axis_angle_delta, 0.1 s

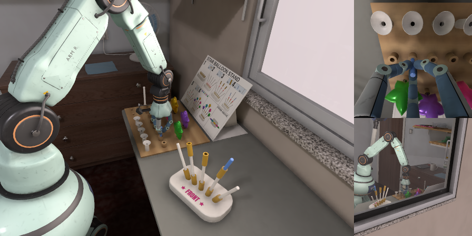R 431 -16 63, 0 0 -100, 87 49 0, 6, tips 0 -11 146, 9 5 146, -10 6 146. Base. Camera -148 -546 652, 66 51 -56, 62 -78 3

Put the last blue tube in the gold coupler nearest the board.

position: 0.0 0.0 0.0; gripper: 0.0; thumb: 0.0 0.8 -0.4; index: -1.1 -0.6 -0.7; middle: 1.1 -0.6 -0.6
base: 0.0 0.0 0.0
